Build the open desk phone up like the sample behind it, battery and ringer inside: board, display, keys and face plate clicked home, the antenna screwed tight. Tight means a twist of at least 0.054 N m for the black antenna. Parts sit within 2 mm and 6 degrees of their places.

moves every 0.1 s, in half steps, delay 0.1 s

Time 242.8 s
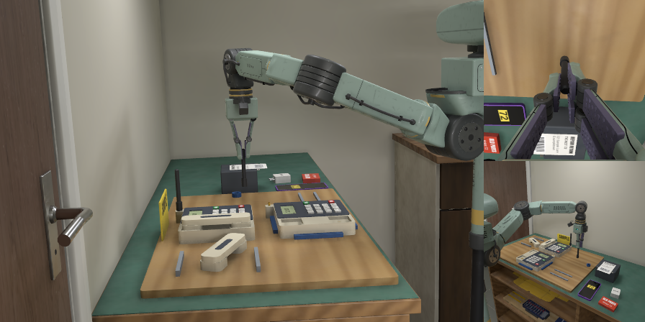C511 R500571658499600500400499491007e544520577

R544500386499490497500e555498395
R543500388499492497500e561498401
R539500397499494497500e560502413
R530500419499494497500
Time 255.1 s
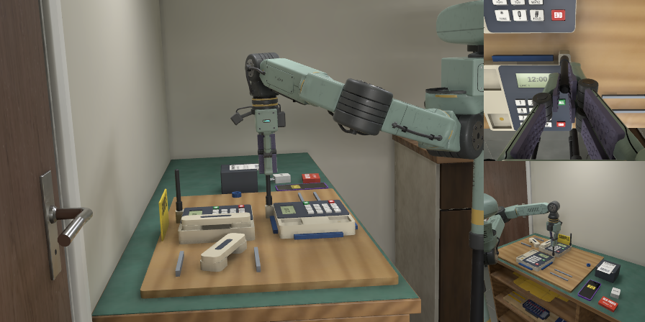C511 R513575624501600500507500600009e557532548

R498500499499558502500
R500500500502542501500e500502500
R499500502502540501500e507484499
R499500502500540500500
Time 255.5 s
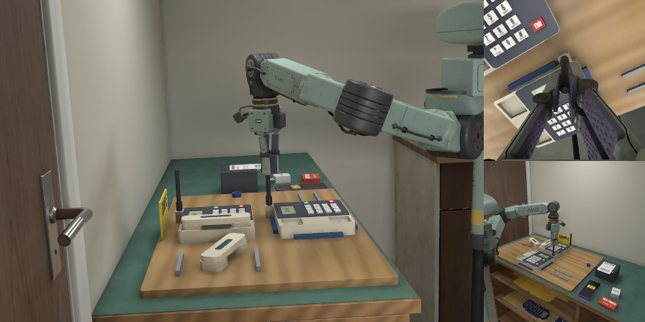C511 R512575624500600500549500587009e557533548

R498500499500544500500
R498500499500572500500e496512500
R497500501500600500500e503494499
R497502501500616500500
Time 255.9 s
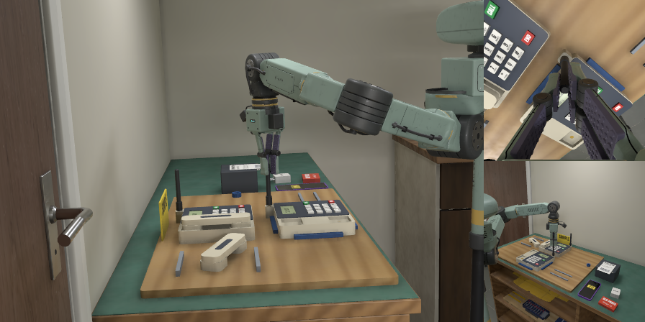C511 R512575624500600500583500556009e557532548

R497502501502616501500e500500500
R499502502502620501500e501502498
R499502502500622500500e502494501
R499502502500618500500e499500502
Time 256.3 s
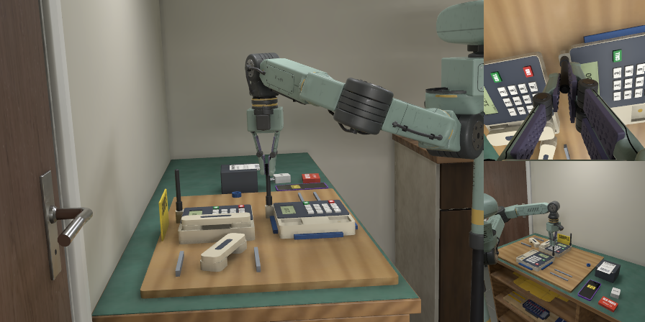C511 R512575624500600500593500462009e557532548

R499502502500612500500
R499502502500588500500e501500498
R500502500500558500500e507484499
R500502500500542500500
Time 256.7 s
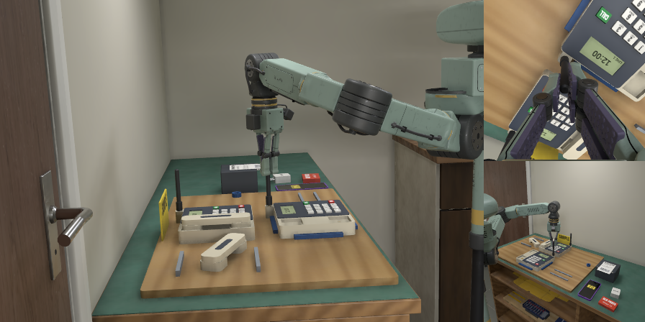C511 R512575624500600500552500414009e557531548

R500502500500540500500
R500502500500540500500
R500502500500544500500
R499502502500570500500e501492503
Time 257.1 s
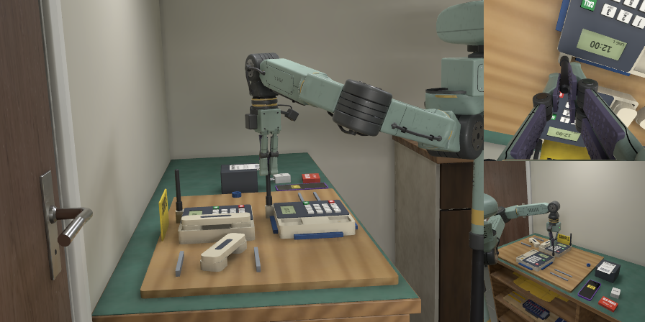C511 R512575624500600500523500403009e556534548

R499502502500602500500e502494501
R500502500500616500500
R500502500500614500500e500500500
R500502500500590500500
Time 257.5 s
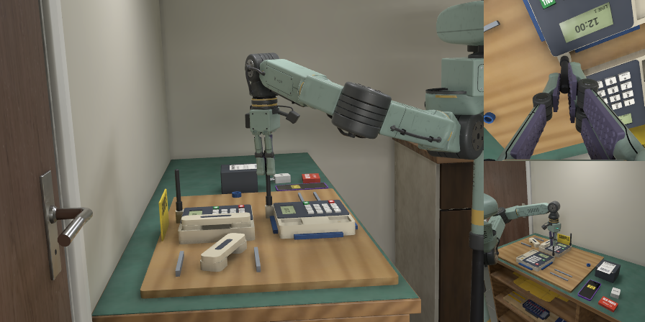C511 R512575624500600500457500410009e556534548

R500502500500562500500
R500502500500530500500
hold
hold
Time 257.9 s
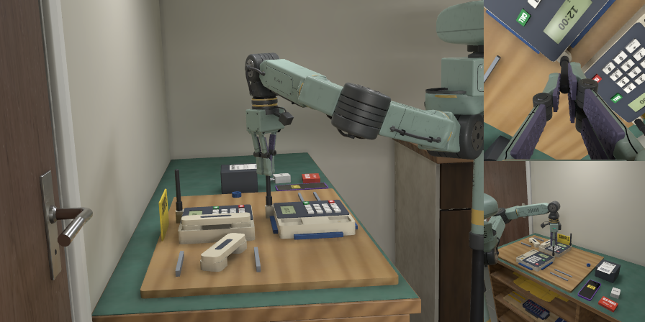C511 R512575624500600500426500433009e556534548

R498502499500500500508
hold
hold
hold
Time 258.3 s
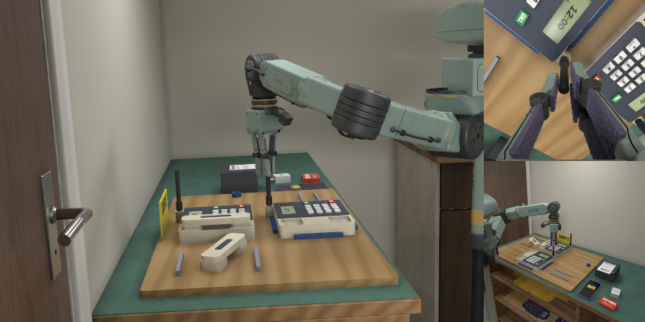C511 R512575624500600500425500433017e556535548

R500498500500492500500
R500498500500454500500
R500500500500412500500e513466502
R500500500500394500500
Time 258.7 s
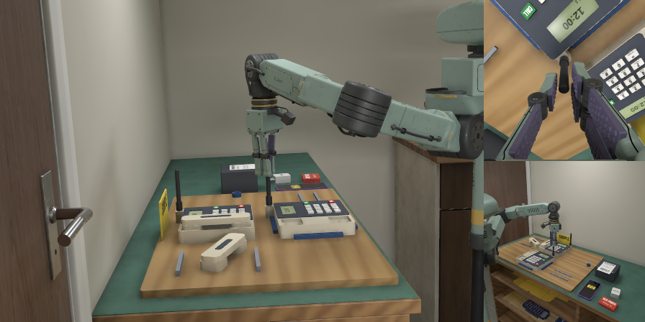C511 R512575624500600500443500418017e556533548

R500500500500390500500
R501500498500388500500
R499500497500390500500
R501498498500392500500e504490500
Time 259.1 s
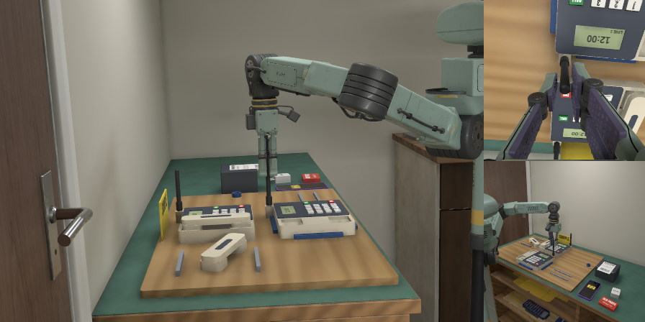C511 R512575624500600500521500402017e560525549

R500498500500390500500e501500498
R500500500500388500500e498504499
R499500497500388500500e501500498
R501500498500388500500e499506497
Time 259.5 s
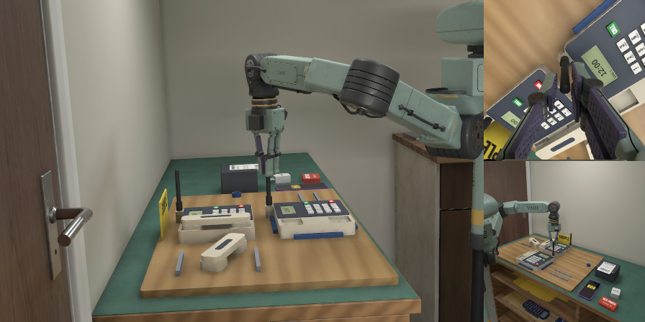C511 R512575624500600499585500448017e560523549

R500502500500390500500e501502498
R502502501500388500500e499506497
R502500501500388500500
R502500501500390500500e501500498
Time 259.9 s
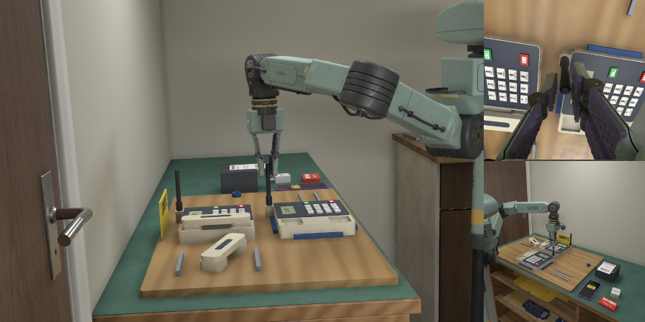C511 R512575624500600500596500527017e560524548

R500498500500390500500e503498499
R500500500500388500500e499508497
R500500500500388500500e502498501
R502500501500390500500e498506499
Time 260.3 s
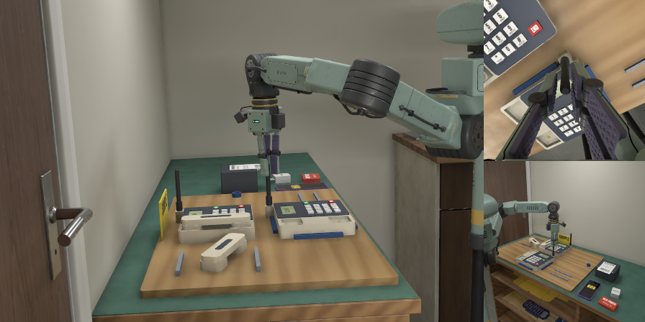C511 R512575624500600500545500589017e561523548

R502500501500390500500e500498500
R501500503500388500500e496506498
R499500502500388500500e499498502
R500500500500390500500e499500502
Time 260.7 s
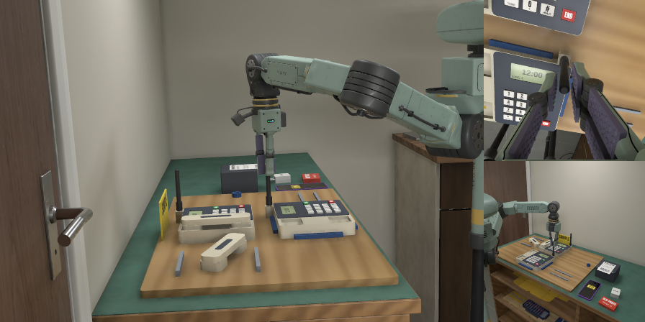C511 R513575624500600500466500594017e561524548

R500500500500390500500e502496501
R499500502500390500500e499500502
R497500501500390500500e499498502
R498500499500390500500
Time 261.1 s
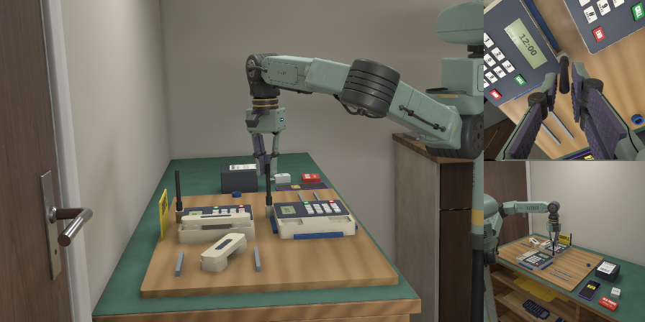C511 R512575625500600500405500530017e561523549

R500500500500396500500
R500500500500434500500
R500500500500476500491
hold
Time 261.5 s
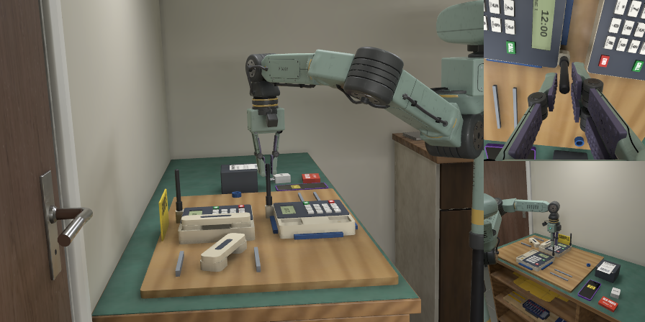C511 R512575624499600500402499481017e563518550

hold
hold
R498498499500500500497
hold
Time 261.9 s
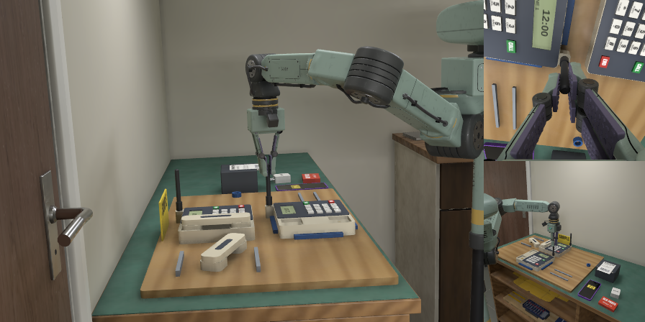C511 R512575624500600500402500481009e563518550

R500498500500500500497
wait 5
R498496499
hold
hold
R500498500500530500500e493518497
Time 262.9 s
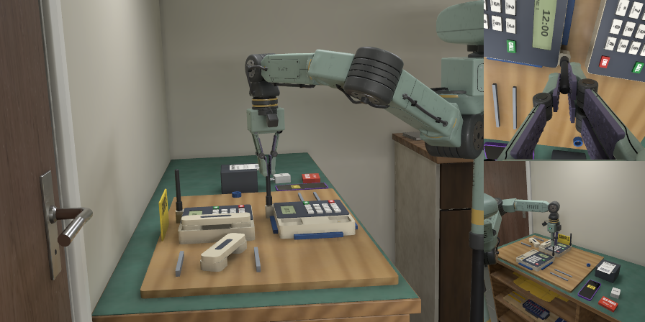C511 R512575624500600500402500481009e563518550

R500498500500564500500
R500498500500594500500
R500498500500610500500
R500498500500620500500
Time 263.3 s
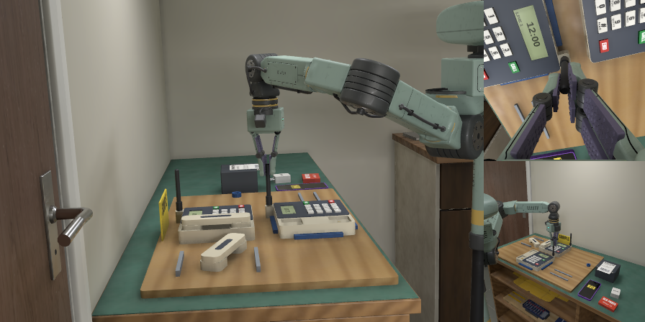C511 R512575624500600500405500532009e561523549

R500498500500618500500e482546496
R498498499502620501500
R498498499502620501500e496512498
R498498499500618500500
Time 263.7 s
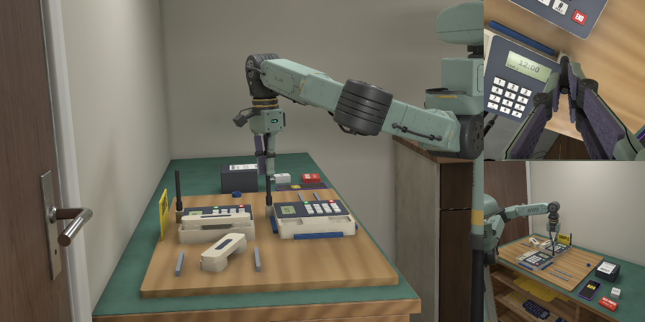C511 R513575624500600500475500597009e557532548

R498498499499618502500e503494499
R498498499502618501500e503496499
R498498499502620501500e503494499
R498498499500620500500e500500500
